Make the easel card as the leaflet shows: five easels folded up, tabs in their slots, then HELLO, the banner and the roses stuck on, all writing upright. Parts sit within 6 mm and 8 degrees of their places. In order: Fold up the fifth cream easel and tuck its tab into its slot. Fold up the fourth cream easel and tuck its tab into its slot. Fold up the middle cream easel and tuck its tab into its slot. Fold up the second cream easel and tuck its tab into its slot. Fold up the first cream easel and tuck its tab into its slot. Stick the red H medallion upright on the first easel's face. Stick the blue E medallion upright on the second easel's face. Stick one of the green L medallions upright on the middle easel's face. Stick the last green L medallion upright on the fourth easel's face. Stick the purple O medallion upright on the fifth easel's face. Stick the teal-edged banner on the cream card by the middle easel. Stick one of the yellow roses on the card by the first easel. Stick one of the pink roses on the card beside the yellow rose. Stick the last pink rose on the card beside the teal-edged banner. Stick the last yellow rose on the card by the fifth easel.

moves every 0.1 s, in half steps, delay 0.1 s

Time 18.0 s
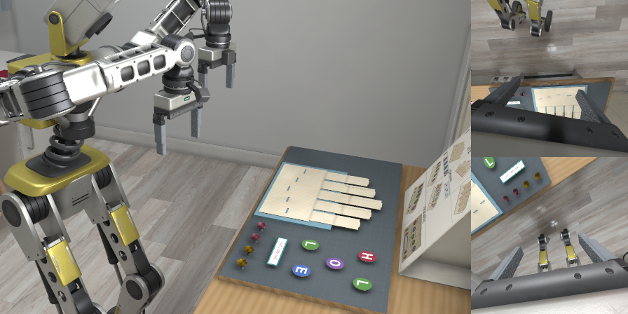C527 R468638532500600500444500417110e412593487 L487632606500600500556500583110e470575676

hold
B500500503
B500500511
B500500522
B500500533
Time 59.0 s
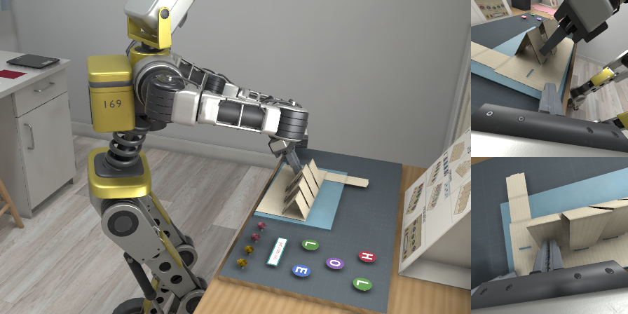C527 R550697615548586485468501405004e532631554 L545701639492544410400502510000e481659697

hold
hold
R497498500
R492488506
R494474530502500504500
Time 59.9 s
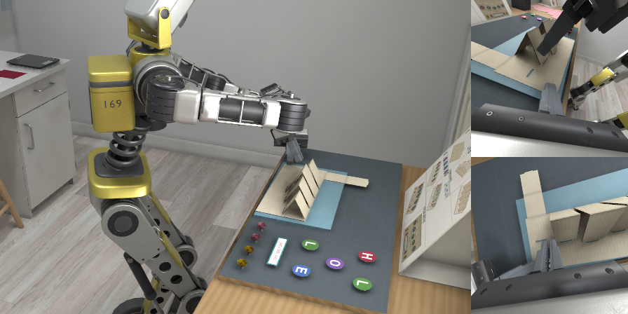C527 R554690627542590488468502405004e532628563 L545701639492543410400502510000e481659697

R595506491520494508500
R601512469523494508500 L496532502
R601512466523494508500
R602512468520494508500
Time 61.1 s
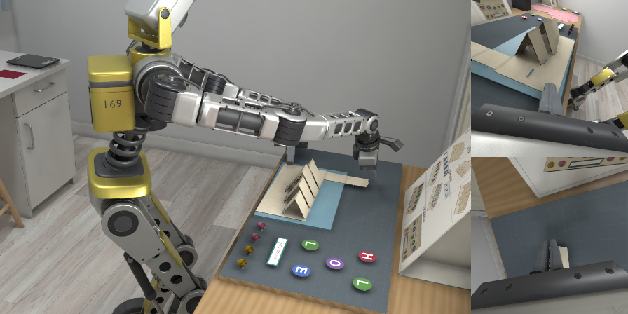C527 R606699612529592525476532408004e531636560 L546701639492543410400502510000e481659697

hold
hold
hold
R501516501
R501528501499502501500
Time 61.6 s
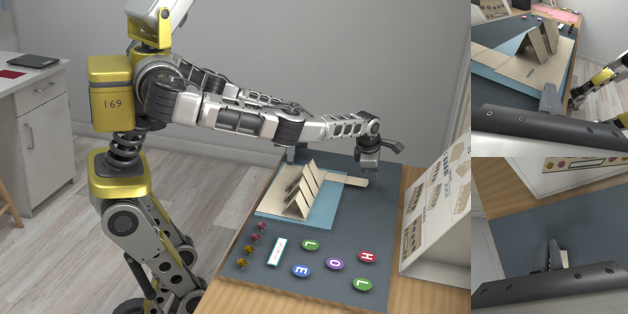C527 R607699612529592525476532408004e531636561 L545701639492543410400502510000e481659697

R500526503
R502516504
R496506504
R492500506
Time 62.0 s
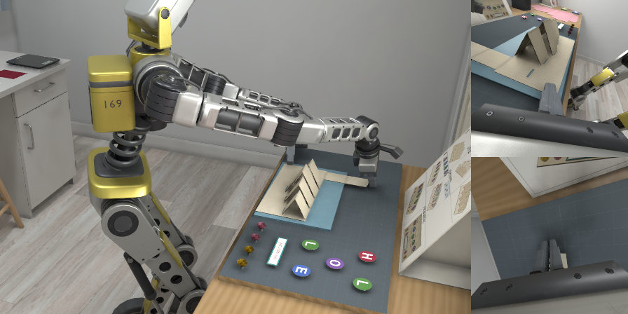C527 R606704613529593524475532408004e530638563 L545701639492543410400502510000e481659697

R493490502
R494480503
R489468506
R482458510 L493532504
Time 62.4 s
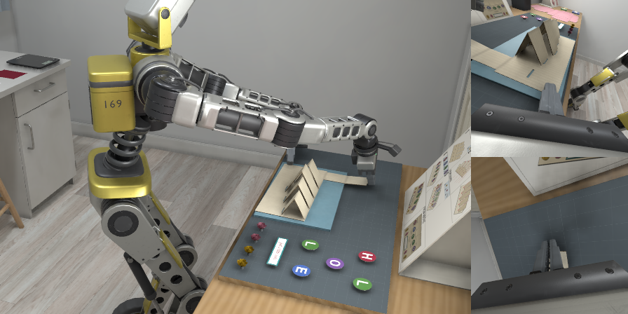C527 R605701613530592524475532408004e531637560 L546701639492543410400502510000e481659697

R471458513500500503500
R462464517499500507500
R456484514496500513500
R456508508495500517500
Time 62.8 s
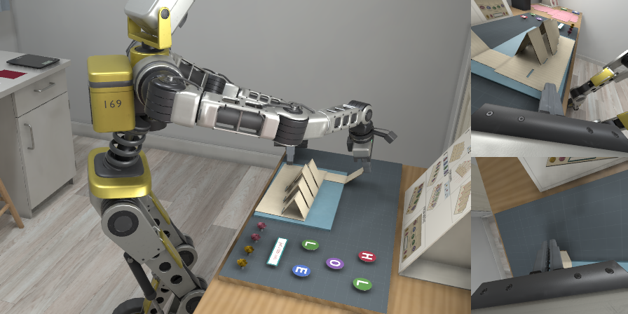C527 R599690615528593523474530408004e532631553 L545701639492543410400502510000e481659697

R463540507493500521500
R473562505493502521500 L496532502
R482564508493500519500
R489554506493500516500
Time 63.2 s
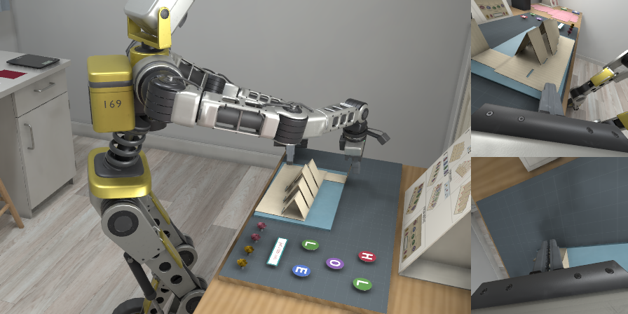C527 R592697616517597519470524408004e532634557 L545701639492544410400502510000e481659697

R494530506
R494514506
R496504504
R497498503
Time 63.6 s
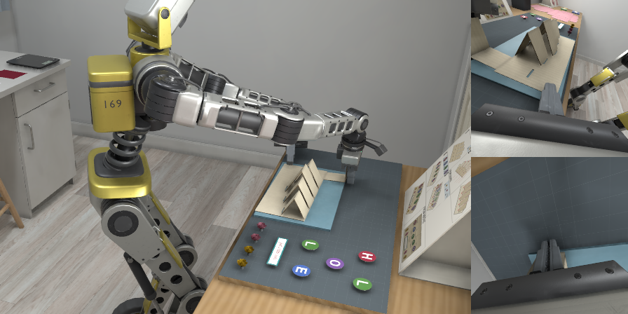C527 R590704617510598517468519407004e530637563 L545701639492543410400502510000e481659697

R497492503
R496484504
R489472506
R483460509
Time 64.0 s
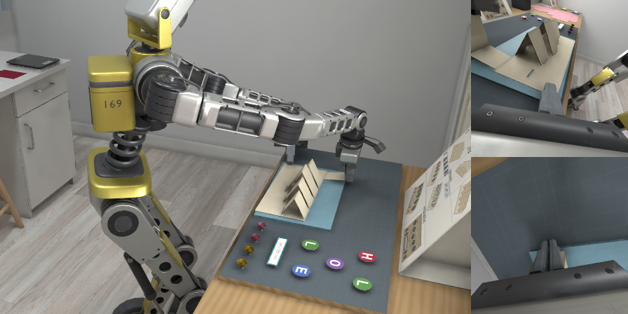C527 R589701618510598517468519407004e531635560 L545701639492543410400502510000e481659697

R471452513496500499500
R459450517490500493500
R447456518487500488500
R441464518485502483500
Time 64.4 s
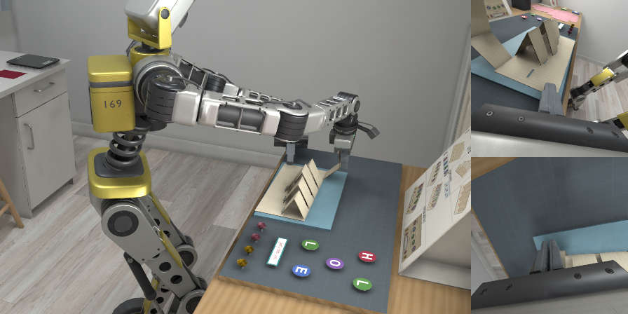C527 R582690621514598512469516406004e533629555 L545701639492543410400502510000e481659697

R435482519484502482500
R431500523481502482500
R431514526481502482500
R434520526484502482500
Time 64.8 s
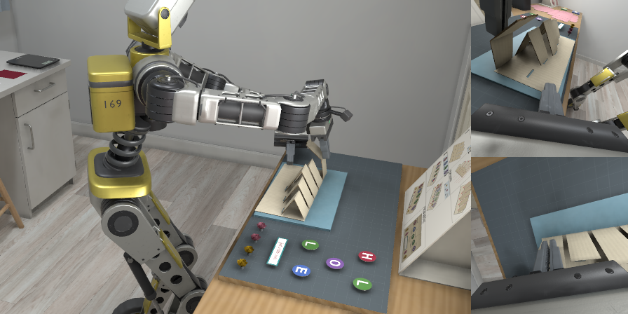C527 R567687625528596499469508405004e533626558 L545701639492543410400502510000e481659697

R437520523485504481500
R441518521484504479500
R455512518485502481500
R473506511490502485500
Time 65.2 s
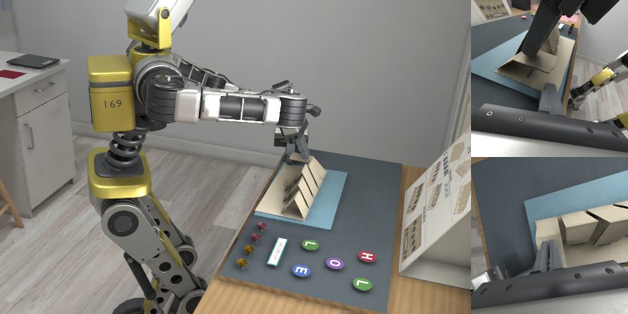C527 R555690629541591489468502405004e532626565 L545701639492543410400502510000e481659697

R503500500494502492500
R527498492
R546504486
R551512485
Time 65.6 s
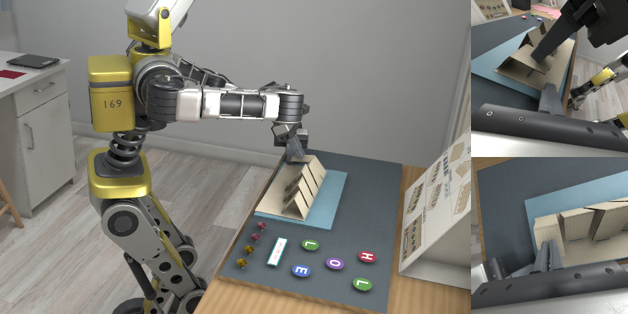C527 R555690629547587483467500406004e532626568 L545701639492543410400502510000e481659697

R532518489
R508520497
R494522503
R490520504
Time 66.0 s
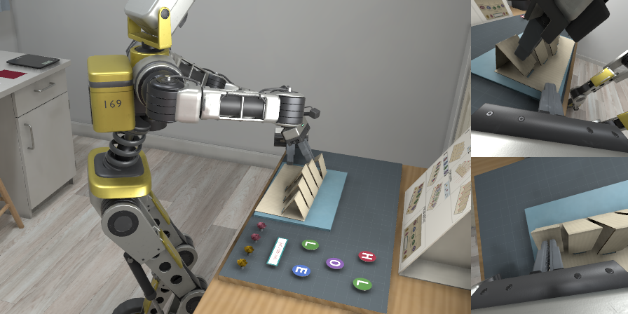C527 R560693628547587484467500406004e532627567 L545701639492543410400502510000e481659697

R493518504
R493514504
R494512503
R496510504
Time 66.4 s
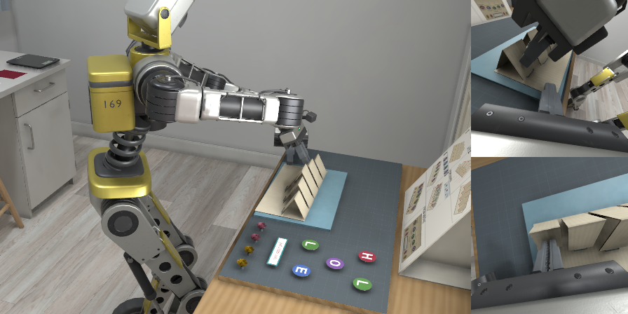C527 R558696628547587483467500406004e531629568 L545701639492543410400502510000e481659697

R499510501
R503510500
hold
R504506501
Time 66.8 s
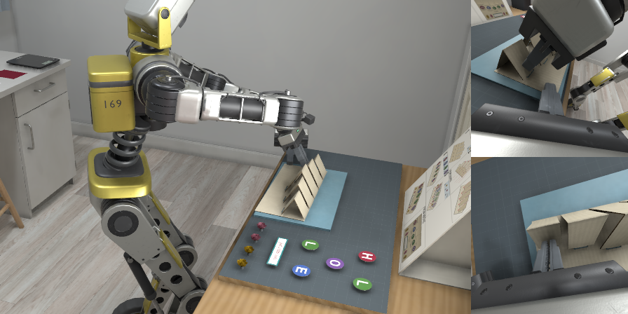C527 R557698629547587484467500406004e531630568 L545701639492543410400502510000e481659697

hold
hold
R496496502
R487484505500502500540
R472468506506508500540
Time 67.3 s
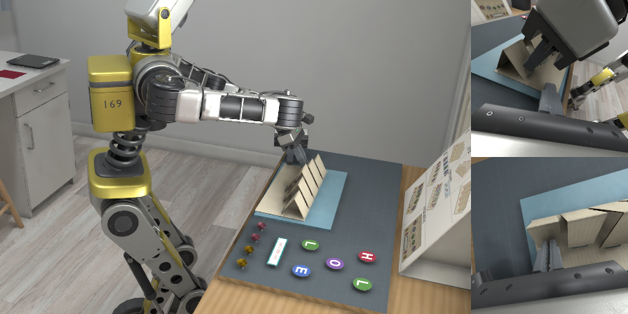C527 R556697629547587483467500406005e531630569 L545701639492543410400502510000e481659697

R459458502510516501538 L494530503
R459460491513526501500e504496484 L494526503
R464468480516532501500 L496518504509500503500
R472482460516534501500 L497506503
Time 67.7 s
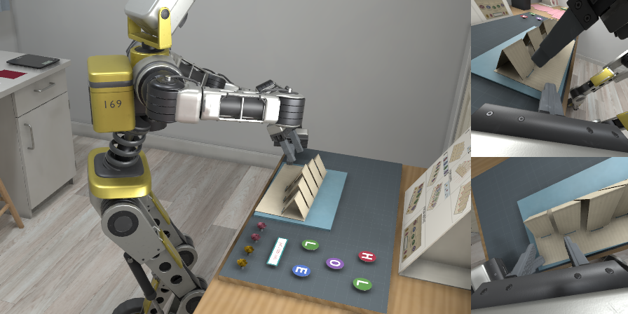C527 R548689628545588484454507412056e532627567 L545701639492544411400501510000e481659698

R480490445516534501500 L497492500507502501500
R484496435514536502500 L499486499
R486496431513536504500 L500484500
R485498428513534504500 L500492500
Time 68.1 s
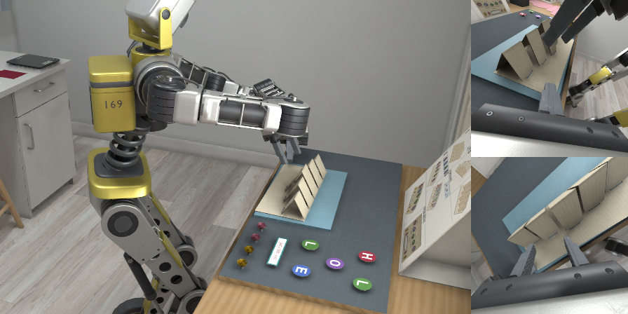C527 R543686616540590483432517428056e533628556 L545698639491547412401500511000e480658699

R486500431514534502500 L500498500
R486500431514536502500
R486498431514536502500
R487498430514534502500
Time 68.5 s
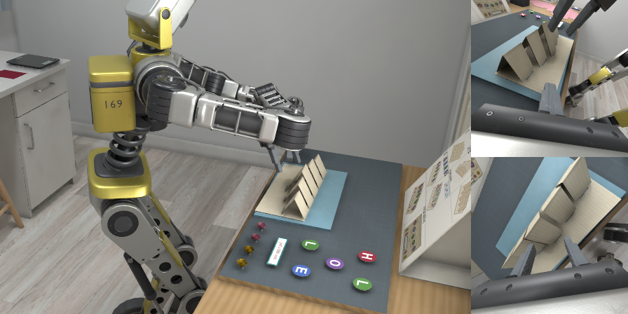C527 R539685599533593484414522454056e530630536 L545698639491547412401500511000e480658700

R487498430513534504500
R486498431513536504500
R486498431514536502500
R486498431514534502500
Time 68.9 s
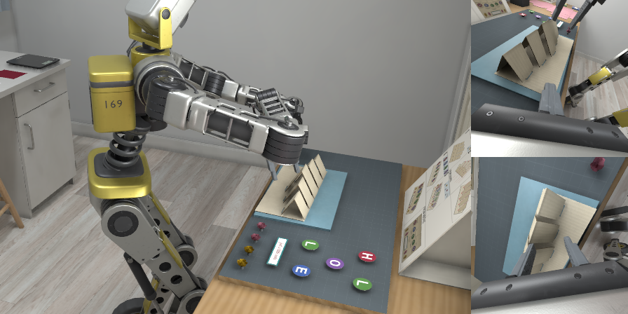C527 R537685586528595486406524477056e526631524 L545698639491547412401500511000e480658700

R487500430511534503500
R492500427513534504500
R499500422514534505500
R515502415514532505500
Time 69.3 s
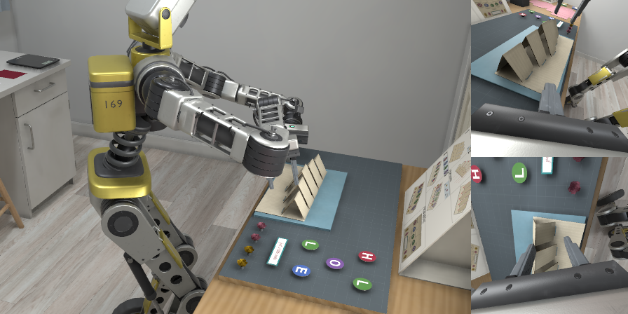C527 R534685570522597490403523504056e516630507 L545698639491547412401500511000e480658700

R530506410513528507500
R552512414509520508500
R569516422506510508500
R580516430504502510500
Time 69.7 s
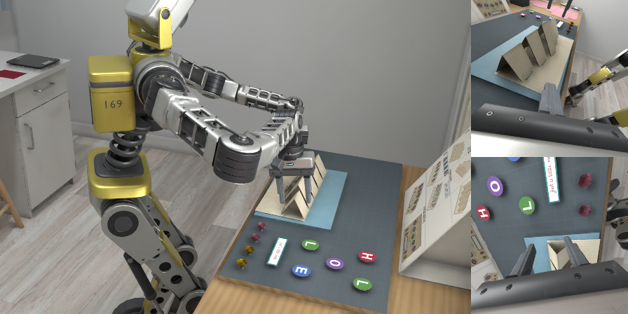C527 R545687550515599495404516524056e499625491 L545698639491547412401500511000e480658700

R585516434503498511500
R588518437502496510500
R588518437503496508500
R586518438503496508500
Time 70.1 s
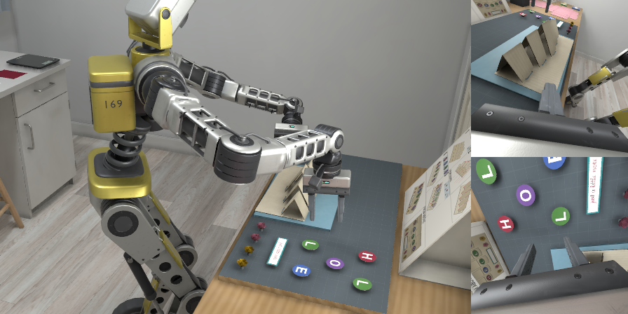C527 R561690537508600497403508522056e501626492 L545698639491547412401500511000e480658700

R586518438503496508500e542504534
R581524441502496507500e546508541
R572528447500496506500
R544534468
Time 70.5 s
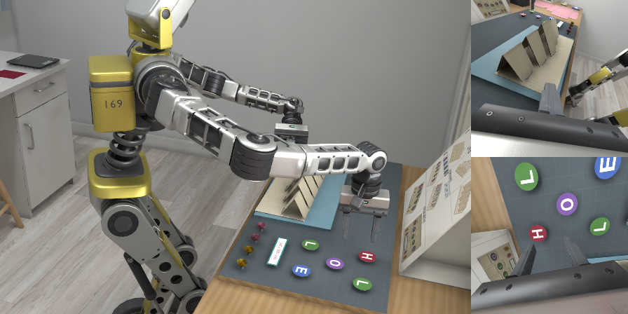C527 R580696522500600500402500520056e512629502 L545698639491547412401500511000e480658700

R518532490499500501500
R503520500
hold
hold
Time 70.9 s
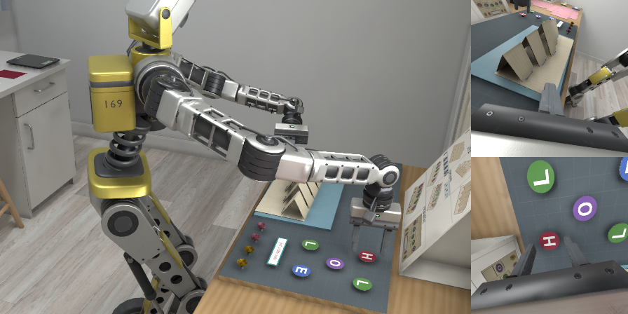C527 R582700521500600500402500520056e514631504 L545698639491547412401500511000e480658700

R500500500
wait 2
R500498500
hold
R500498500
hold
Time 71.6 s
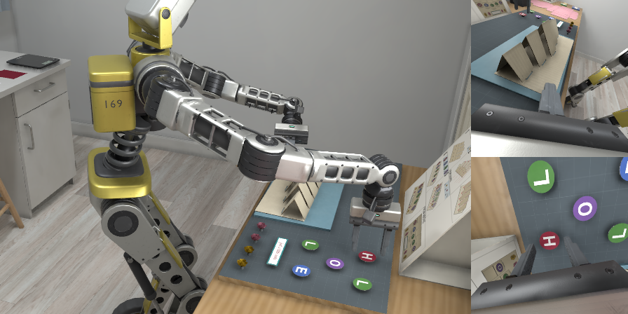C527 R582699521500600500402500520056e514631504 L545698639491547412401500511000e480658700

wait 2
R499516499
R499530499501502499500
R499526499
R500514500
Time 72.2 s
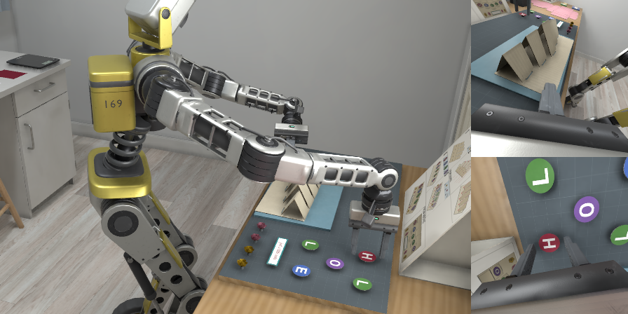C527 R582703521500600500402500520056e513632504 L545698639491547412401500511000e480658700

hold
hold
R500500500500500500480
hold
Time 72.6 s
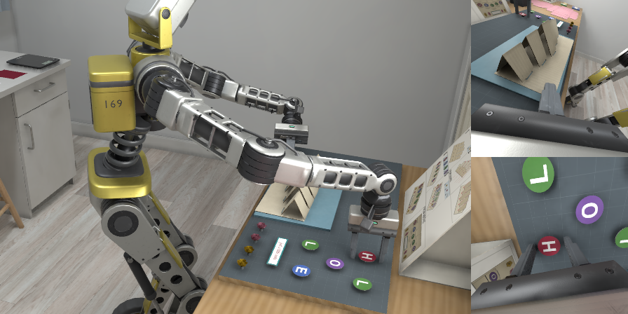C527 R582705521500600500402500521054e513633505 L545698639491547412401500511000e480658700

hold
hold
R500498500
R500484500
R499468501
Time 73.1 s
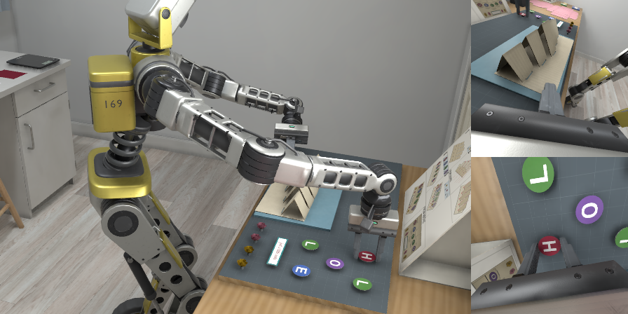C527 R582704521500600500402500521041e513632504 L545698639491547412401500511000e480658700

R485448510497500497500
R471438522494502494500
R446452540490504490500
R426472554487504488500
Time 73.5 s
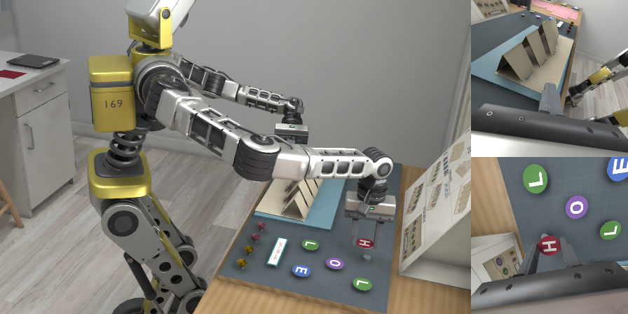C527 R579694523503600498402503521041e510628500 L545698639491547412401500511000e480658700

R418484560484504488500
R417486562484506488500
R415488563484506485500
R415486560484506485500
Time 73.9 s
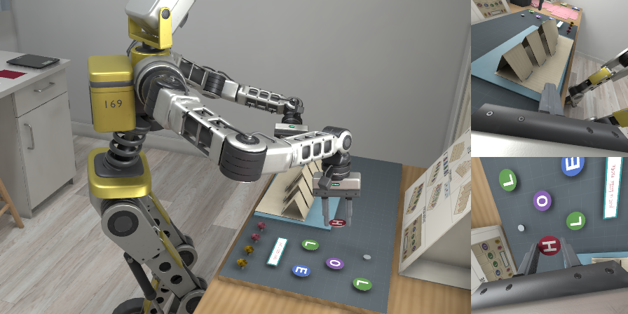C527 R560689537514598485404518524041e503626494 L545698639491547412401500511000e480658700

R417486562483506486500
R418486566483504486500
R425486570485504483500e548514545
R435488577487504482500e564516566
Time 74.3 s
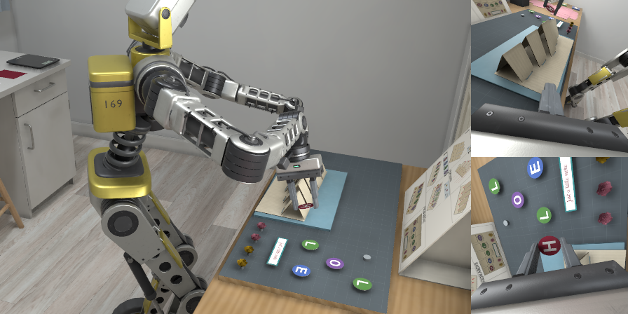C527 R545686549524594474408530524041e506628496 L545698639491547412401500511000e480658700

R454492586490502482500e574518590
R473496593492500479500e578504610
R494498596497498477500e572478618
R508502596498496476500e561466622
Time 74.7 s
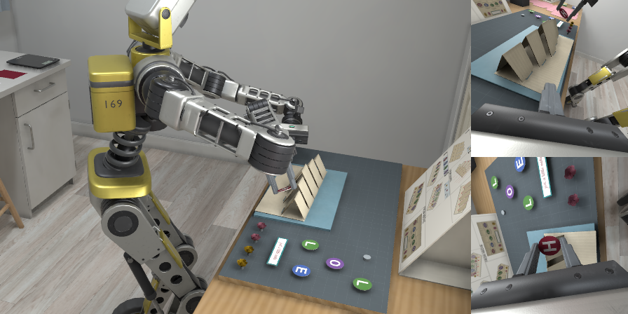C527 R534684570539586466415547522041e525629521 L545698639491547412401500511000e480658700

R515504597499494477500e547460622
R519504596501492479500e531456624
R522502596501492479500e520450621
R522504596501494479500e506450624
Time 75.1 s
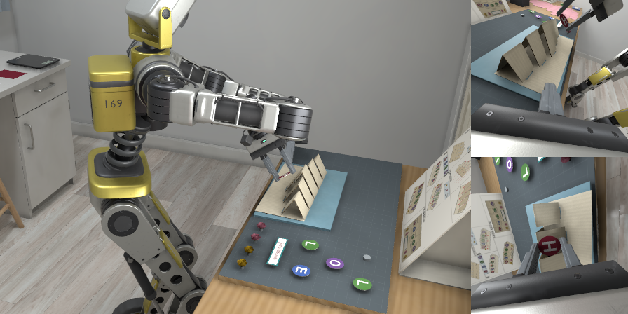C527 R538685590554577467423561517041e533619548 L545698639491547412401500511000e480658700

R519504596502494477500e495464619
R519504596502494477500e486494608
R522502596502492477500
R522504593499492477500 L500502500
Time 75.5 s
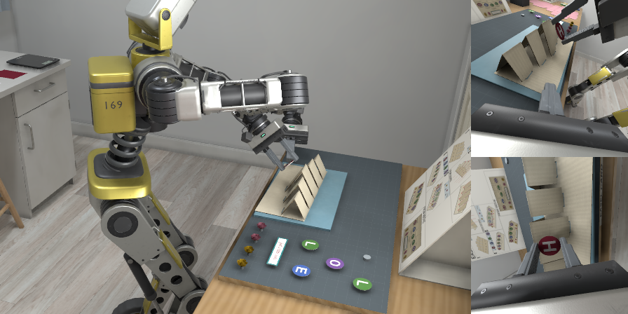C527 R543686611568567469434574515041e531616572 L545698639491547412401500511000e480658700

R528508587499494475500 L500510500
R537516574499494472500 L500516500
R551526543495496470500 L500524500
R556530514494498472500 L500526500
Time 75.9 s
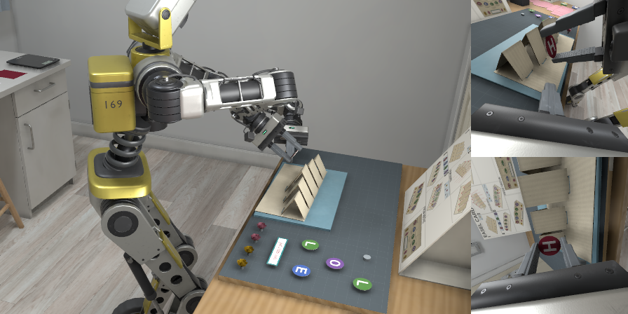C527 R549687627579554471447584512041e526620585 L545700639491547412401500511000e480659699

R544526497495500479500e492536509 L500526500
R528518494497500489500e498526496 L497530503503500503500
R514510494
L494530503
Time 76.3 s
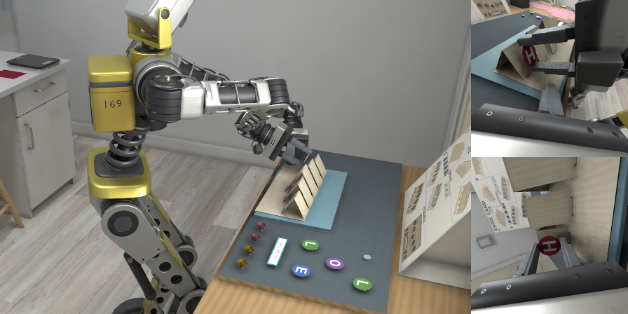C527 R558692628587540470461592509041e524627589 L546701639491545411401501511000e481659697

hold
hold
R503502500
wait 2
R504504501
hold
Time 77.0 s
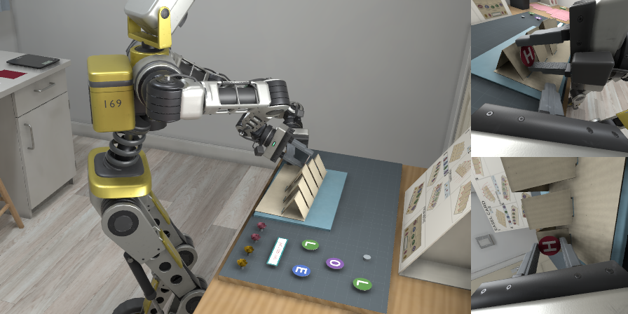C527 R558692628587539470461592508041e524628589 L545701639491544411401501511000e481659697

hold
hold
R506508500
R508512500499500499500
R506510500497500497500
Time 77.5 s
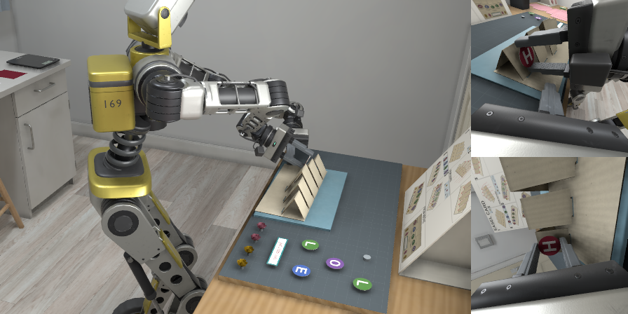C527 R559694628587539470461592508041e524629589 L545701639491544411401501511000e481659697

R501506501498500496500
hold
R501502501500500500510
R503502500
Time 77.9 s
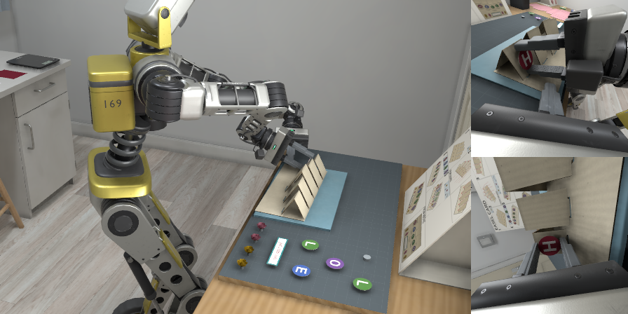C527 R559694628588537469464593507041e523629590 L545701639491544411401501511000e481659697

hold
R500512500
R496518502500500500472
hold
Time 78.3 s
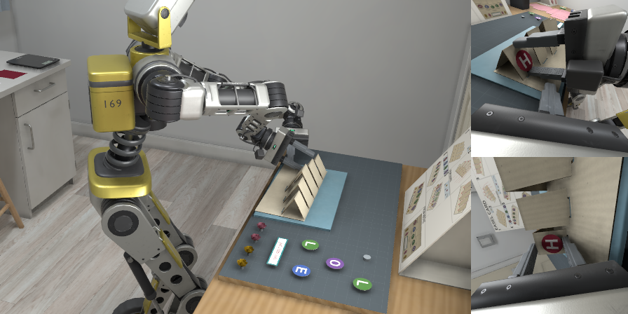C527 R559695628588537469464593507050e523630590 L545701639491544411401501511000e481659697

R501508501
hold
hold
R503504500502500507500
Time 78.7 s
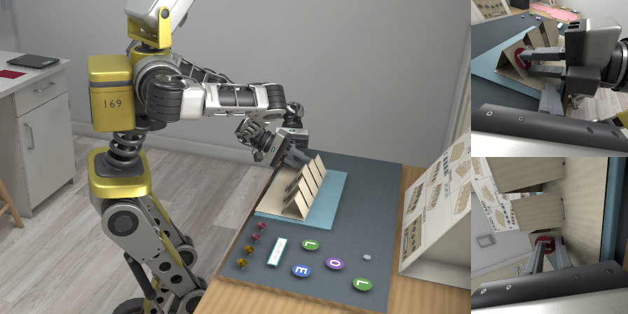C527 R558697628588537469464593507023e522631590 L545701639491544411401501511000e481659697

R504506498503500514500
R506508500505500515500
R504510501505500513500
R506510500503500508500
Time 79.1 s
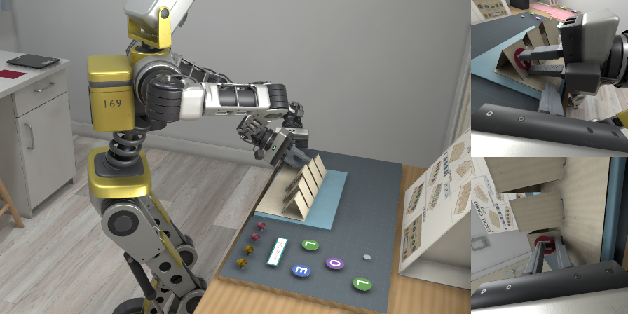C527 R558697628585544470457590509023e524630588 L545701639491544411401501511000e481659697

hold
hold
hold
R503504500
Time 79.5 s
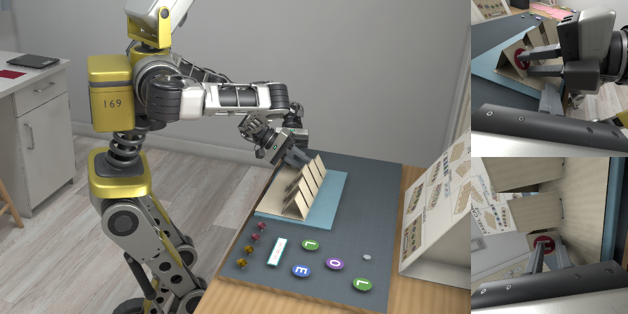C527 R558697628584547471455588511023e524629587 L545701639491544411401501511000e481659697

R496500502500500503500
R476480505502500507500
R455458504502500513533
R446450482502500521500 L494524503
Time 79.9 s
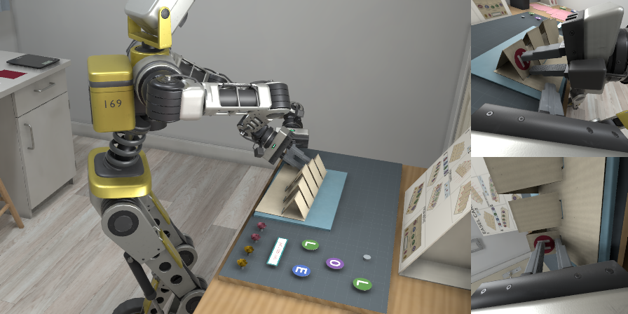C527 R555694629582550472452587511023e525626586 L546701639491544411401501511000e481659697

R449454452502502527500 L494518503
R460470420504506528500 L497506503
R471488397501508528500 L497494503
R476496386501506528500 L499486501
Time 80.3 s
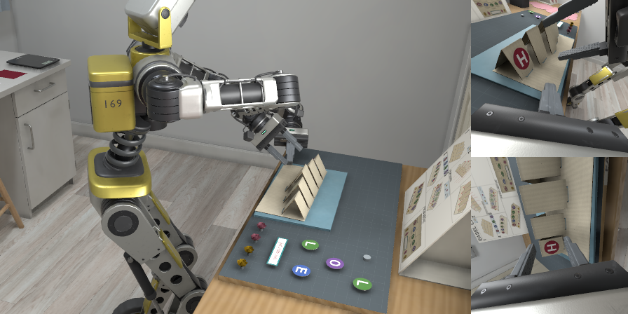C527 R544686617571565472436576514056e532618570 L545701639490546412401500511000e481659698

R474496385501506528500 L500482500501502499500
R473496386501508528500
R473498386501508528500
R474498385501508528500
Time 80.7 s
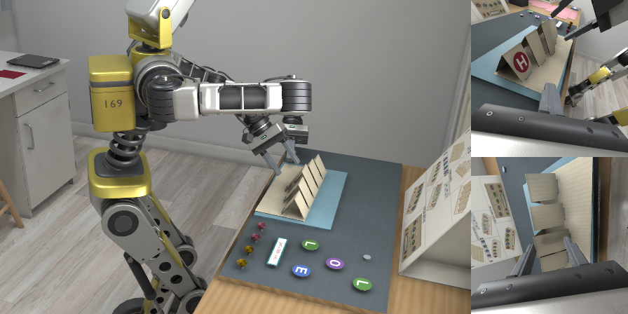C527 R539685596557577470424563518056e533614551 L545698639490547412401500512000e481658699

R476498383499508530500
R480500384501506528500
R484504386503504525500
R491506387506502525500 L500500500
